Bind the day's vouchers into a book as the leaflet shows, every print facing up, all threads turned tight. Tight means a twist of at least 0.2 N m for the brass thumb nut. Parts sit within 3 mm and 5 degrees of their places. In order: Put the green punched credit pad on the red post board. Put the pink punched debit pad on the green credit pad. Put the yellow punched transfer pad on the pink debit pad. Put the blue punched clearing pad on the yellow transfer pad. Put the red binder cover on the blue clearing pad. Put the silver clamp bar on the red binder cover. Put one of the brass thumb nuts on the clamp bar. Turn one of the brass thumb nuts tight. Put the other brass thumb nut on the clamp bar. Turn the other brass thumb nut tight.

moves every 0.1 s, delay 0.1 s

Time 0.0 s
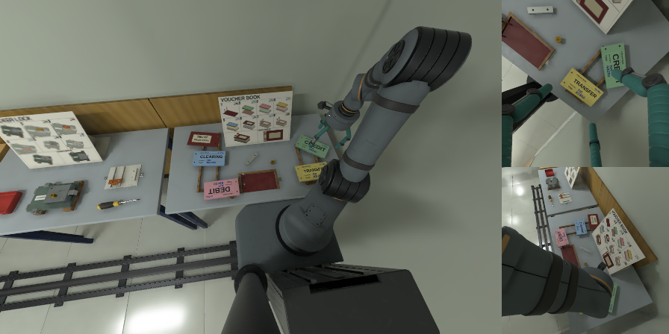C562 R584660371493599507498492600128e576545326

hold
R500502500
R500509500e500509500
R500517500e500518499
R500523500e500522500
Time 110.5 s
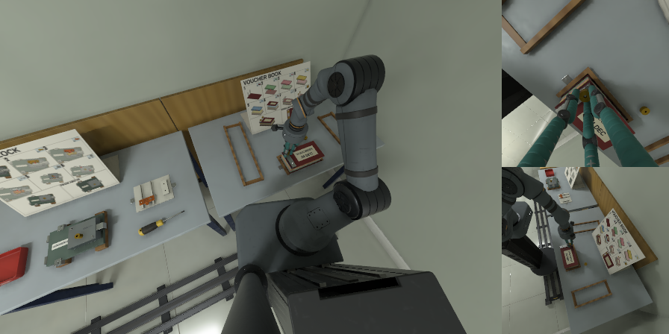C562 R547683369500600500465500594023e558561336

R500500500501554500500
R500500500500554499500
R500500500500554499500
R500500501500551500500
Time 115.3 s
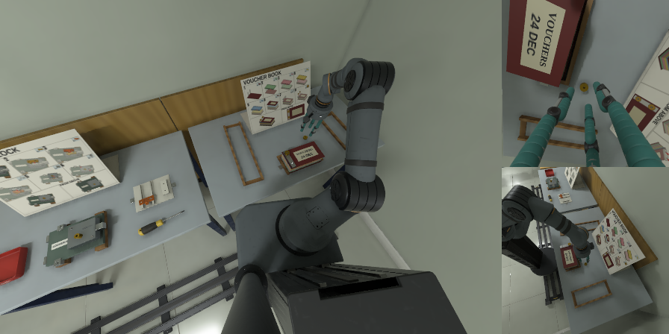C562 R578680405500600507400500499046e576571349

R507517506495483499500
R503510502
R501503501500498500500
hold
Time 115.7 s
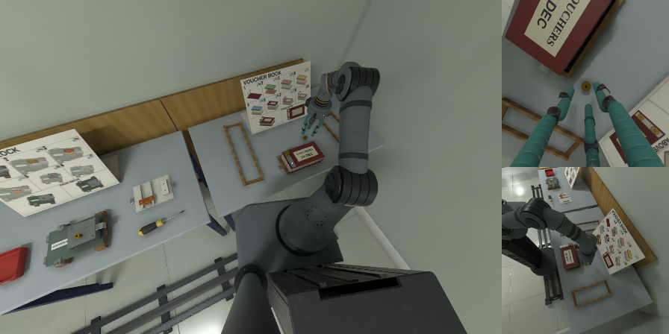C562 R581686407500600499403500477046e577580358

hold
R499510500
R498520500
R498522500501500499500
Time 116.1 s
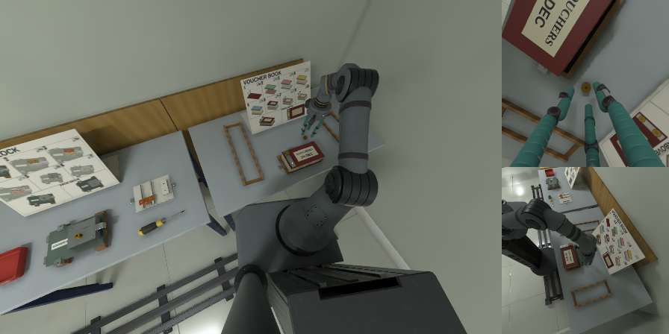C562 R581689407500600499403500477046e577581359

R499519500
R500516500
R500514500
R500509501
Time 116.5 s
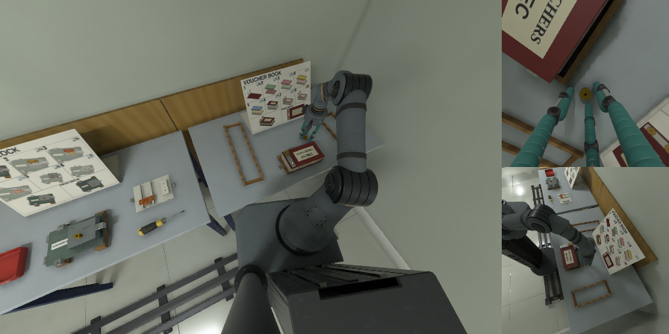C562 R580697407501600500403501477046e576586361

hold
hold
hold
R500500500500500500471
hold
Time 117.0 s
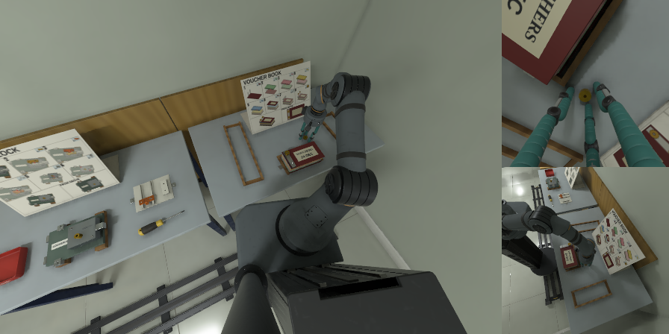C562 R580698407501600500403501477046e577587362

hold
hold
hold
hold
